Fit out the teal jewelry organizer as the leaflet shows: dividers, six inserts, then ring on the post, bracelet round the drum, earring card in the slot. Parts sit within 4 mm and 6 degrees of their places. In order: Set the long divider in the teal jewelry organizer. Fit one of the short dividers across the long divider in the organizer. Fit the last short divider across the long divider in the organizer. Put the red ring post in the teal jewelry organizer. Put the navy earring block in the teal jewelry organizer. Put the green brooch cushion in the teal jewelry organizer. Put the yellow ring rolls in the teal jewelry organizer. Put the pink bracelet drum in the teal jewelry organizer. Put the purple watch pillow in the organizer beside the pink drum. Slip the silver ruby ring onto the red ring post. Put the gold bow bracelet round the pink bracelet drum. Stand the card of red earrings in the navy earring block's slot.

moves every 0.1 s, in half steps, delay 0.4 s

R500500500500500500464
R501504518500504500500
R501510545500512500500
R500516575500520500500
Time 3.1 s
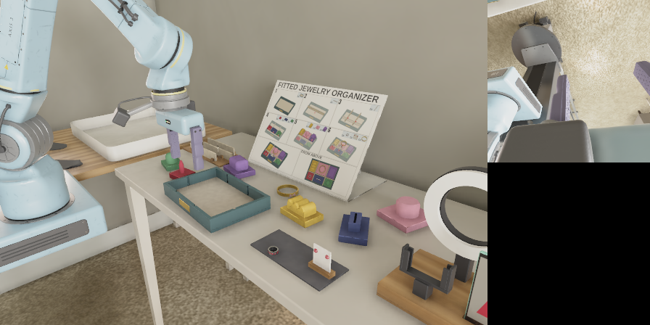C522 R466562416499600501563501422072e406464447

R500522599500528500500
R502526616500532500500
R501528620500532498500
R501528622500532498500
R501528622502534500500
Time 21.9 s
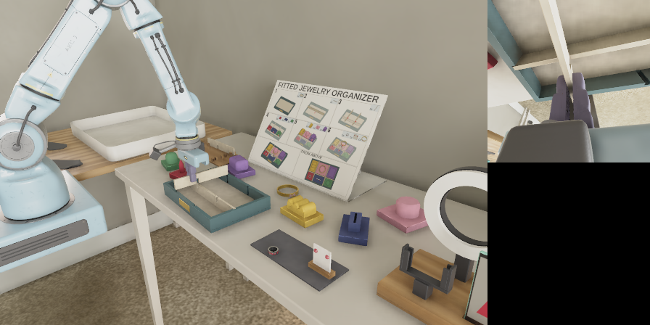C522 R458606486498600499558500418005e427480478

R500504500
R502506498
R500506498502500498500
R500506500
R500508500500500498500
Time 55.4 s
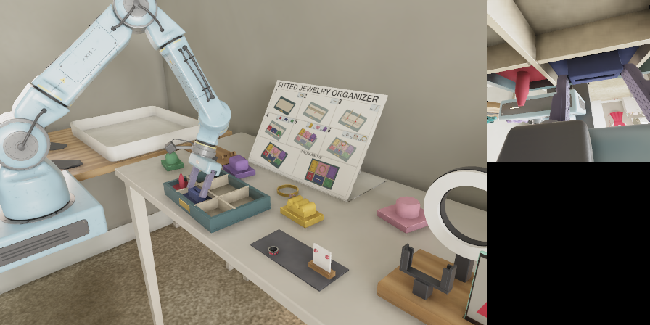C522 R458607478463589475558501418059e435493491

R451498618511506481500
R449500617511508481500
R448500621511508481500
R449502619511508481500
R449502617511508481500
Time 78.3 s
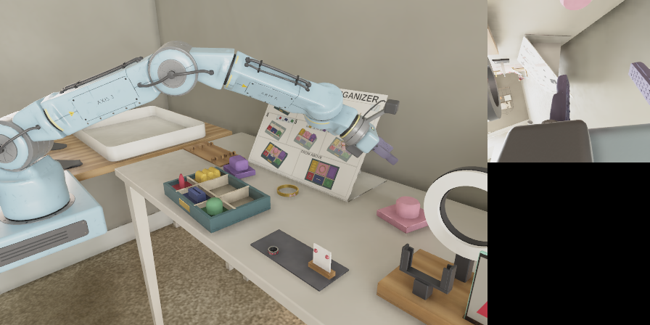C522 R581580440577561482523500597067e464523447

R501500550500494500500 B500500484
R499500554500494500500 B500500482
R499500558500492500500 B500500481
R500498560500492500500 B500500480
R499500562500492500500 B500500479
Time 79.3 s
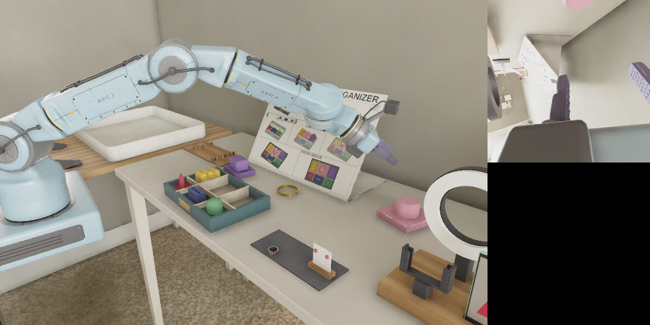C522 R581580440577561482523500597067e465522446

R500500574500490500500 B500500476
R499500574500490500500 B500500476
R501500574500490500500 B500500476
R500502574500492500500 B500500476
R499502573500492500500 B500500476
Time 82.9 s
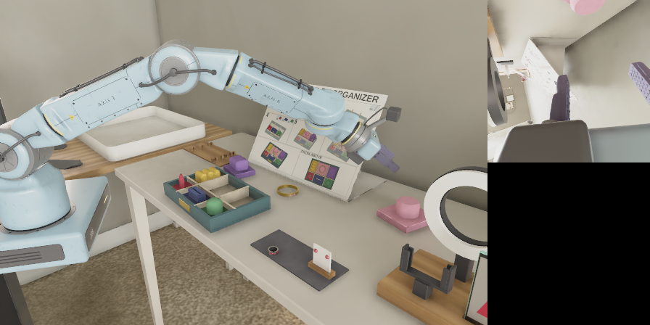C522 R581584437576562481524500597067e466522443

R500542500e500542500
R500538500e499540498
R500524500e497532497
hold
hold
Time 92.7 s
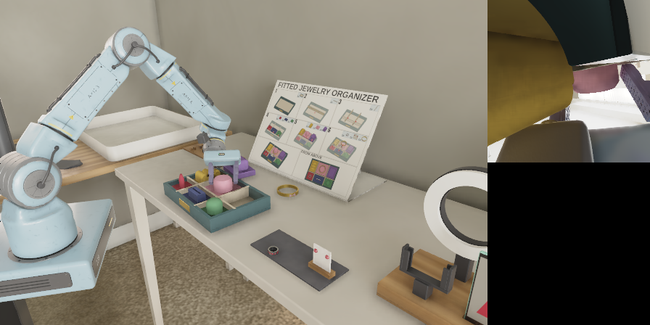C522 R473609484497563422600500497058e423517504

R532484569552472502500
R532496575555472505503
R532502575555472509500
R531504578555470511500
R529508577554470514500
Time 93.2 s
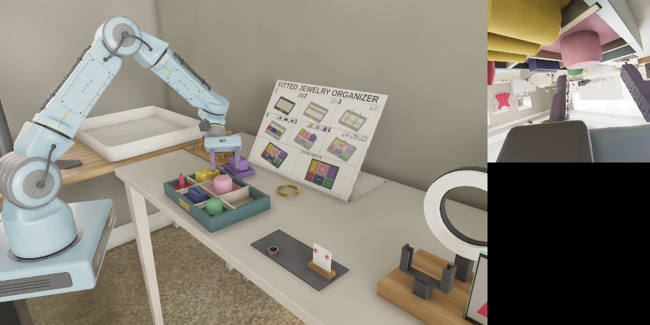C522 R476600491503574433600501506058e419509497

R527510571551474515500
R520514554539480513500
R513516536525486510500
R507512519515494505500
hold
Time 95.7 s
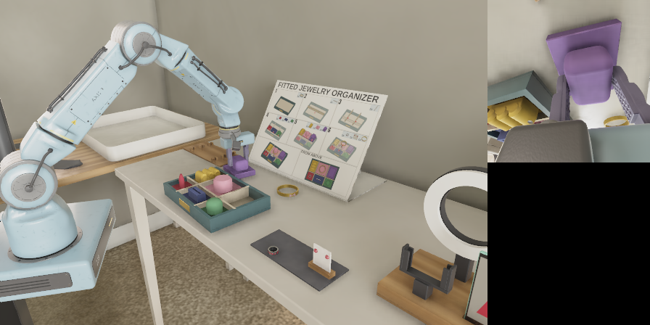C522 R485612525500600500590500544046e435512483

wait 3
R500470500
R501438497
R501416487500508500500
R503418473500520500500
R504440447500540500500
R507466421500560500500e473468474
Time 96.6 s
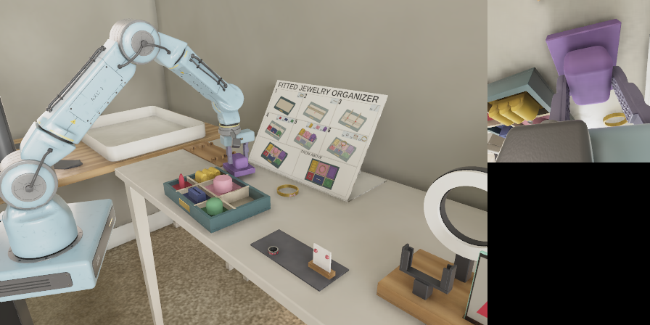C522 R485610525500600499590501544045e435511483

R508486407500568500500
R508494407500568500500
R509498409498568501500
R508500407498568501500
R508502407500568500500
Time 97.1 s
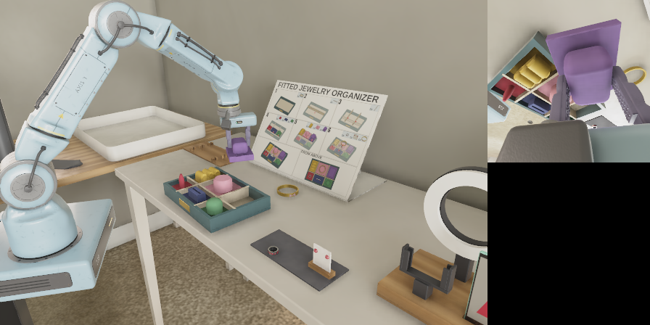C522 R487592511500600500600500509045e427501475

R508508407500568500500
R506520414498564501500
R507530421498560501500
R506540447500540500500
R504542471500520500500
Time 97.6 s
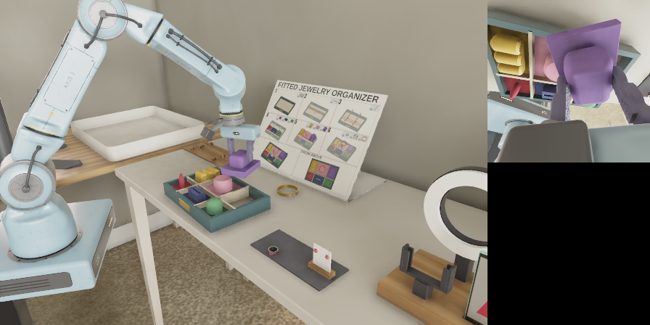C522 R489592485499600500585500447045e424496468

R500528489500508500500
hold
hold
R501500502
hold
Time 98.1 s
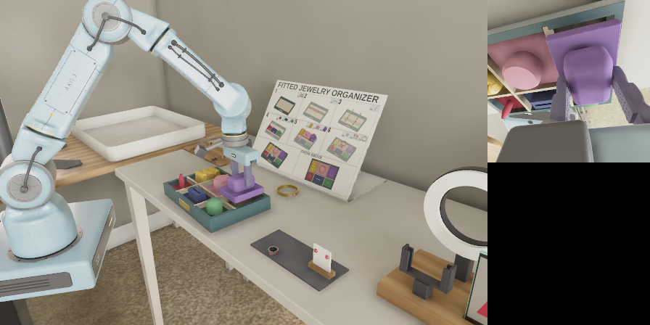C522 R491601471498600499558500418045e428498465

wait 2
R501502502499500498500
R501506502
R500510500
R500512500
R500510500
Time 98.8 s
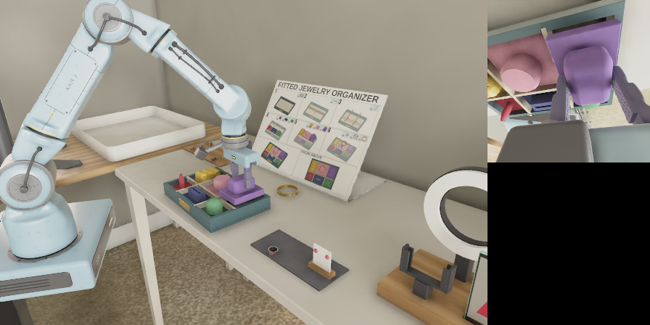C522 R491601471499600499558500418045e429499465

R500510500
R500510500
R500512500
R500512500
R500510500
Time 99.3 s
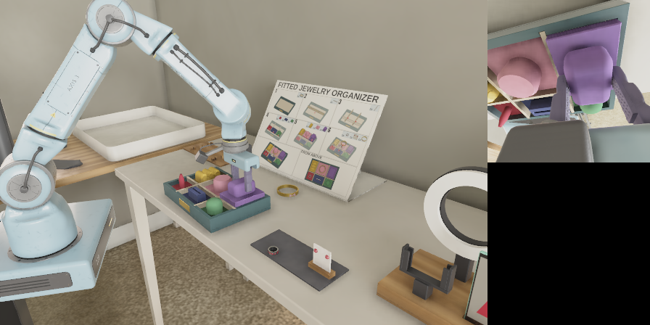C522 R491604471500600499558500418045e430499465

R500510500
R500512500
R500512500
R500510500
R500510500
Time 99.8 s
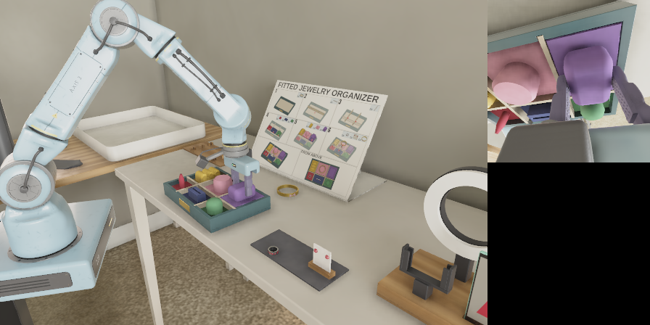C522 R491607471500600499558500418045e431501466

hold
R499504498
hold
hold
R500500500
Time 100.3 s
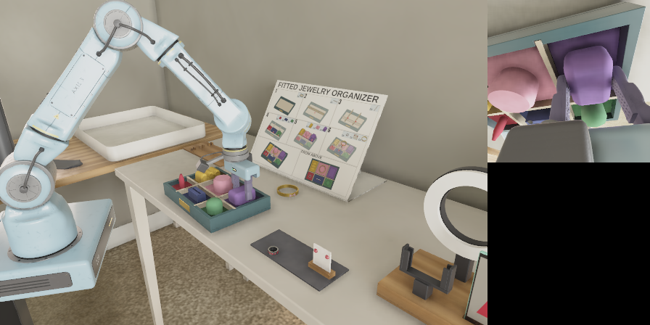C522 R491610471499600499558500418045e433502466

hold
hold
hold
R500500500500500500510
R500500500500500500506
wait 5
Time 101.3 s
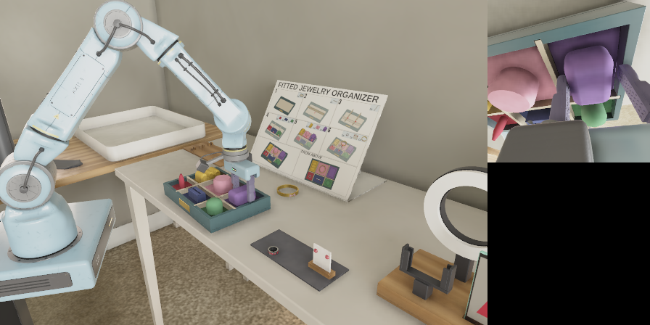C522 R491610471499600499558500418055e433502466

R500502500
R498502501
hold
hold
R500496500
R500476500
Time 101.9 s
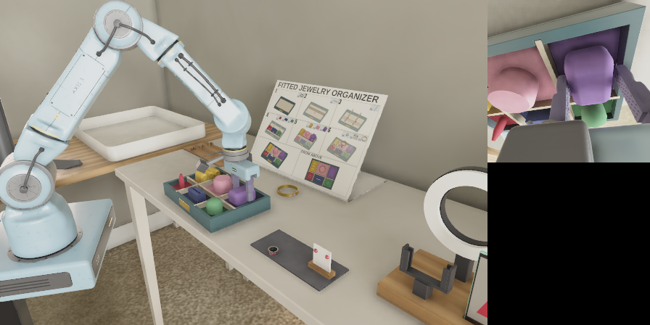C522 R491610471499600499558500418051e433502466

R502456495
R508454465
R516466430
R523480406
R525492401
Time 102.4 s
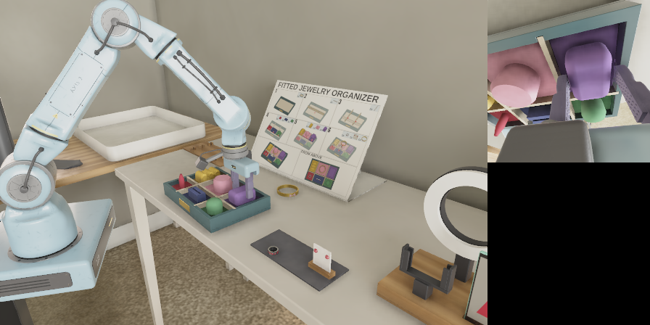C522 R491607471499600499558500418051e432501466

R527498394
R526500392500500500485
R525504395
R524510397
R521522407
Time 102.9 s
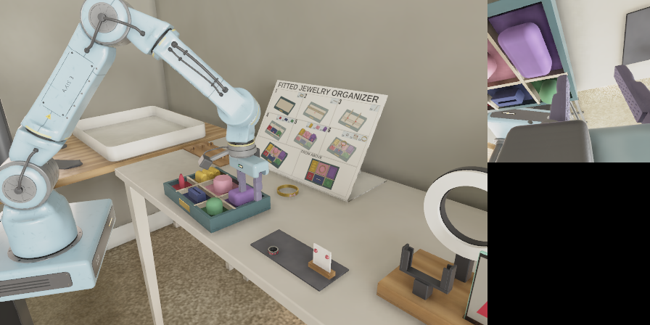C522 R496600452499600499558500418051e432499456

R519532420
R515538448
R506538476
R500524496
R499508498
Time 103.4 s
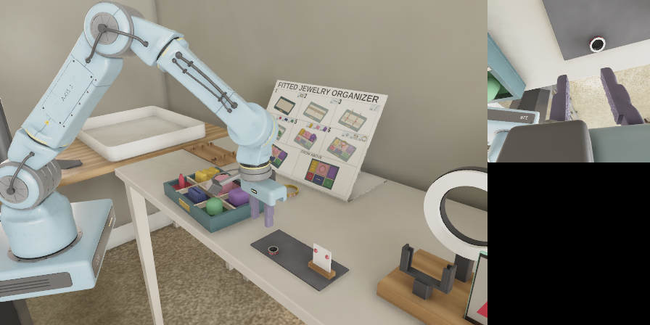C522 R503603422499600500558500418036e439504441

hold
hold
R515520507e518516508
R528538513e531532510
R525546510e531534503
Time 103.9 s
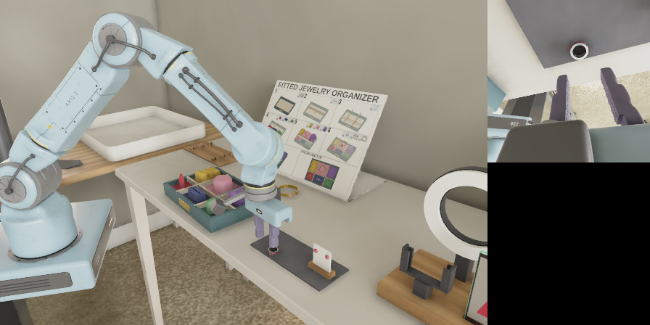C522 R505610417499600500558500418036e444508437

R513534500e520524497
R506518500e509512497
Re504504499
R500500500
R499500498502500499464
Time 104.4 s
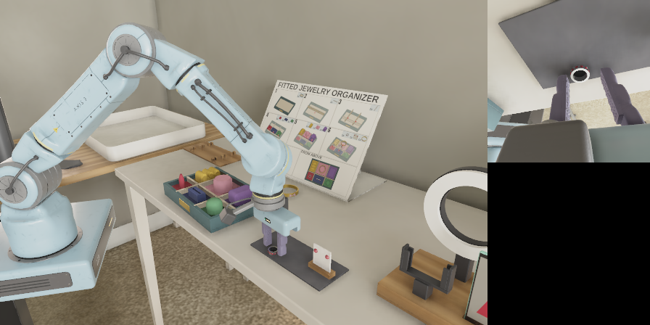C522 R509616419499600499558500418036e449513438

hold
hold
hold
hold
hold
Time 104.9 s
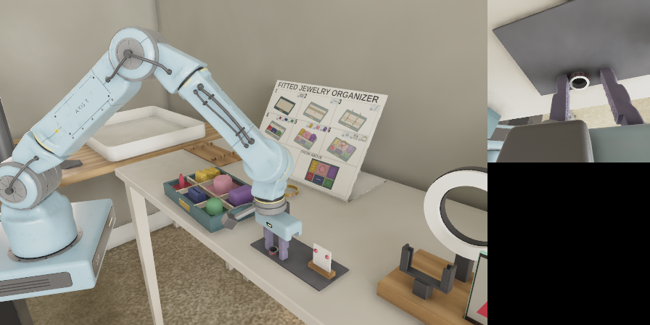C522 R510618419500600500558500418034e450515437

hold
hold
R501474502
R498446505
R487424516
R474422533
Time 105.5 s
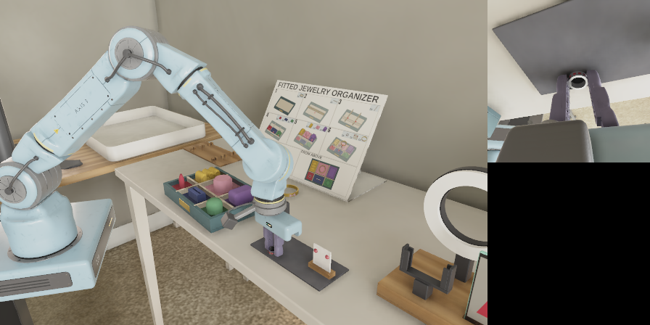C522 R510618419500600500558500418021e450515437

R457432557
R442454573
R433476585
R428490593
R428498593e445468548
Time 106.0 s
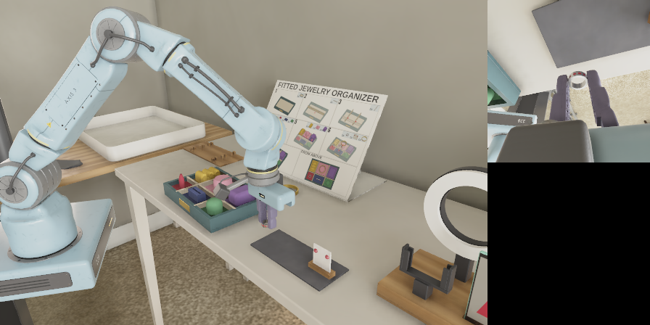C522 R505602424500600500558500418021e442506440

R428498593
R427500596
R424500594
R426500594
R427500596501500502500
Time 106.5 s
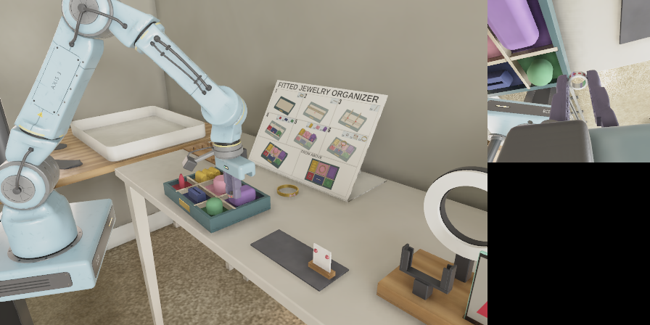C522 R486597448500600500558500418021e426494452

R429502591
R432502587
R436504581
R443508575501500502500
R456516555
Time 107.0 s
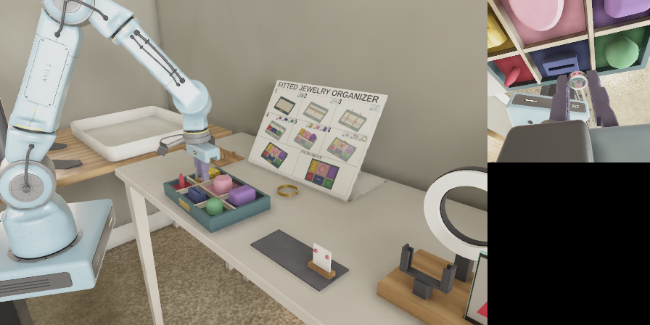C522 R465597473499600500557500418021e411488461

R471520536
R485514518
hold
hold
hold
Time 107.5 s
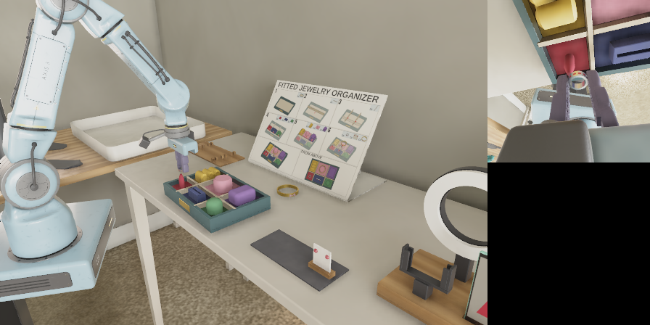C522 R451599491499600500557500418021e403487467

hold
R501502497
R501506497499500503500
R499508498
R500510500
R500512500
R500512500
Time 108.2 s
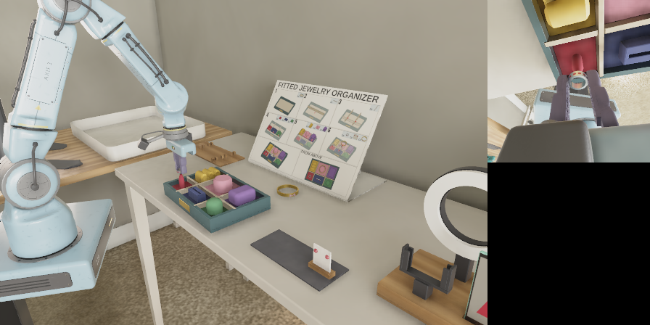C522 R449601493499600500557501418021e404487469

R500510500
R500510500
R500512500
R500512500
R499512498
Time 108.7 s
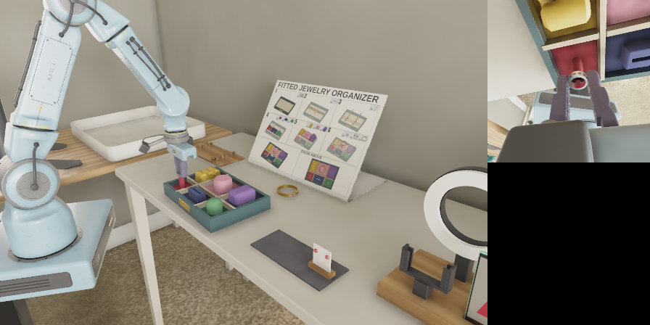C522 R449604493497600499557501418021e406488470

R499512498
R500512500
R500510500
R500510500
R500512500
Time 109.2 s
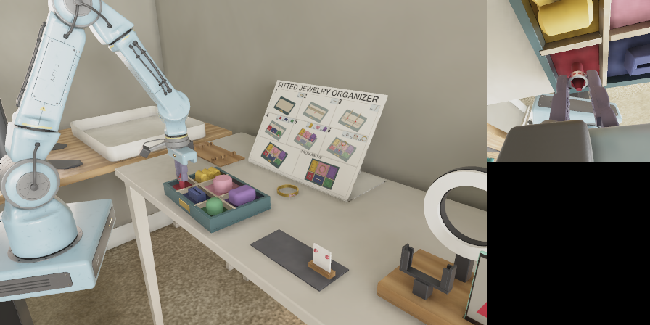C522 R449607493497600499557501418021e408490471

R500512500
R500510500
R500510500
R500512500
R500510500
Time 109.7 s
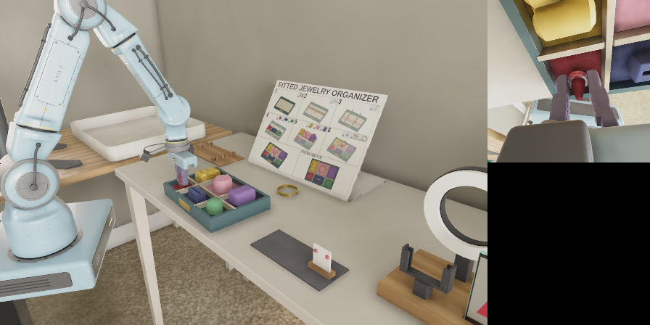C522 R449610493497600499557501418021e410491473

hold
hold
R500500500
hold
hold
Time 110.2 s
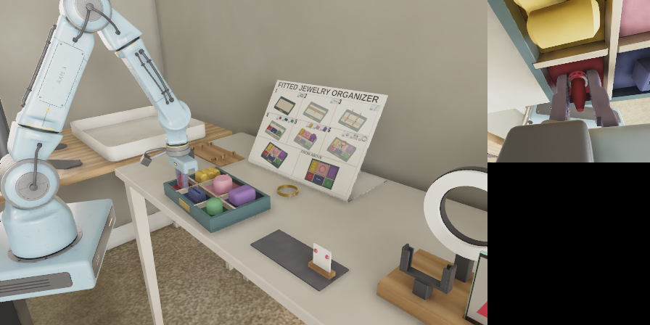C522 R449613492498600499557501418021e412492474

hold
R500500500500500500510
R500500500500500500506
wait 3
R499500503
hold
R499500503
hold
hold
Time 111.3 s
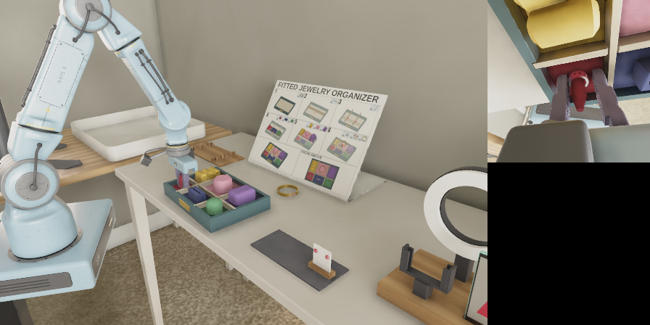C522 R449613492497600499557501418027e412492474

R500476500
R504450499
R518436497500496500500
R540442498500494500500
R571464497500490500500
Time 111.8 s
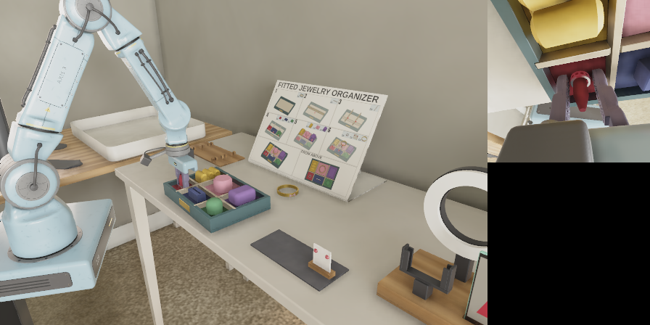C522 R449612493497600499557501418027e412492474

R596490494500486500500
R612506492499484498500
R614510491499482498540
R615512493501482497540
R615514493501484497540
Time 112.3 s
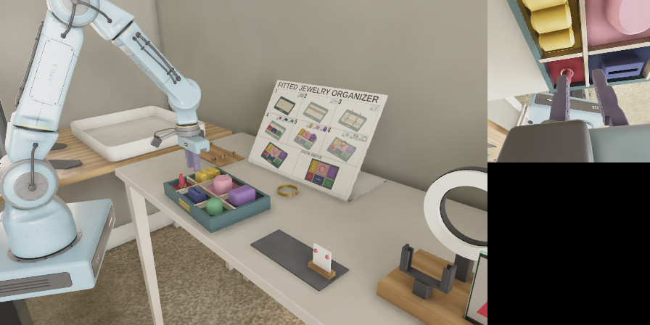C522 R458599493498600499561501421027e408489469

R615514493501484497534
R610516493501484497500
R604520493499484498500
R596526494500486500500
R568532498502490499500
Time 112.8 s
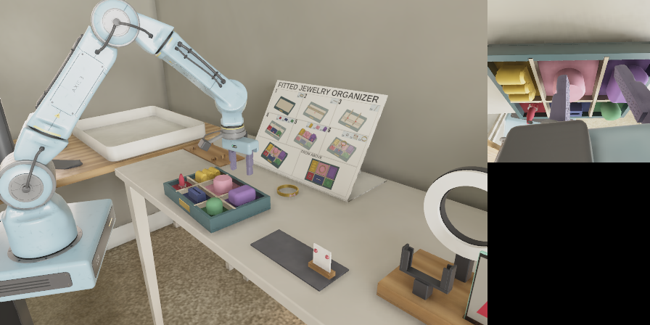C522 R492602491499600499574500433058e429500471

R535532497
R515520501501498497500
R504508500
hold
hold
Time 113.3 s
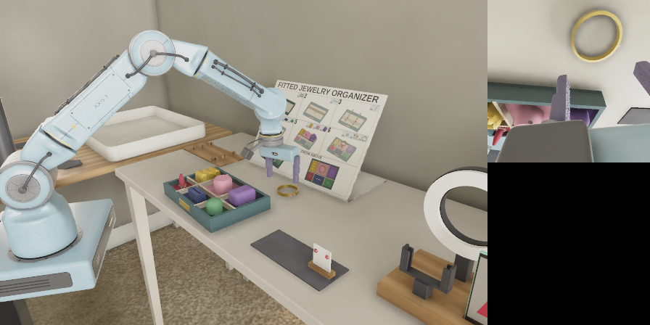C522 R516609490499600500582501443072e447517470

R509520514
R516538526
R516542520
R511532507
R506520500
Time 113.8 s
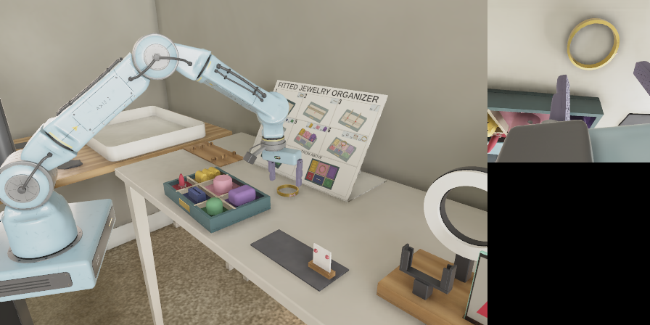C522 R517611490500600500582500443072e449519470

hold
hold
R498500501500500500460
R498500501500500500460
R500500500500500500460
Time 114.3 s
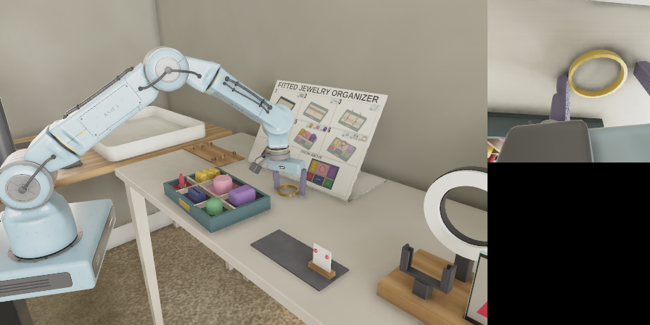C522 R520619493500600500582500443072e453526473

R500500500500500500460
R500500500500500500490
R500500500500500500490
R500500500500500500490
hold
hold
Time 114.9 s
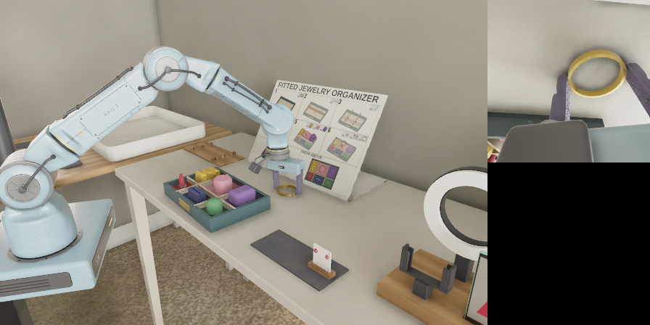C522 R520619493500600500582500443062e453526473

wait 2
R500472500
R496444500500504500500
R480422499500520500500e462452508
R461422499500538500500
R446440499500552500500
R439462497498562501500
R435482499499564503500
R434492499501564502500
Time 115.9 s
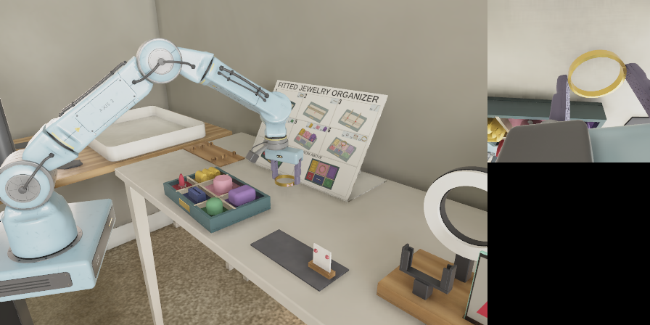C522 R519611493500600500580500440061e449520473

R433498497500566500500
R433502497500564500500
R435506499500564500500
R440510499500560500500
R452516499501546502500
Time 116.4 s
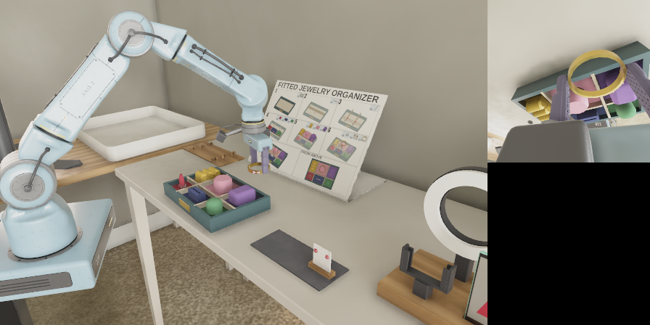C522 R502599493500600500532500405061e433506476

R470518499501530502500
R485512499500516500500
hold
R500500500
hold
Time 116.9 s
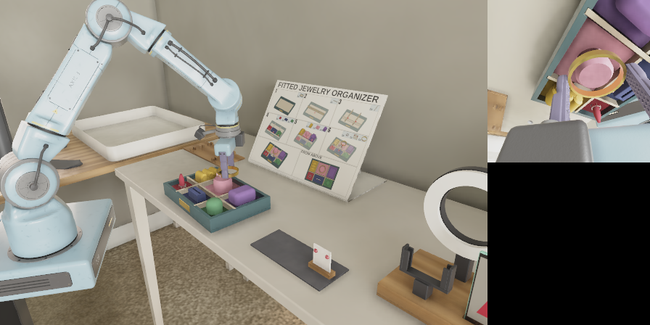C522 R485601492500600500477500403061e422500480

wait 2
R500502500
R498504501499500503500
R498508501
R500510500
R500510500
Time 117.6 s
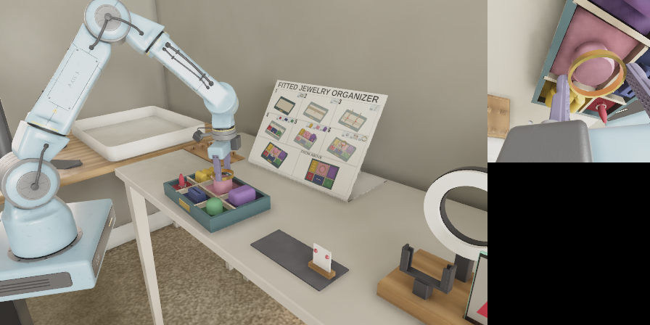C522 R483603492500600500470500404061e421500481

R500510500
R500512500
R500512500
R500510500
R500510500
